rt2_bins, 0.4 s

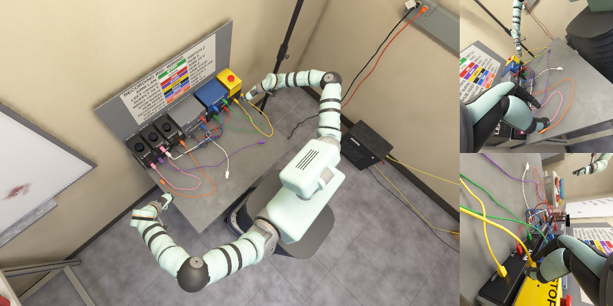R 567 -325 138, 58 -5 -82, 9 100 0, 3, tips 15 28 105, 13 50 105, 5 38 52. L 414 368 238, 0 0 -100, -26 97 0, 12, tips 13 -22 104, 13 -57 105, 5 -36 62. Base. Camera 161 348 1304, 19 -29 -94, -74 -67 6

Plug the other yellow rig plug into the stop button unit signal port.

0 135 129 129 128 128 128 255 128 128 128 128 128 128 128 128 128 128 128 128 128 128 128 217 128 128 128 128 128 128 128 128 128 128 128 128
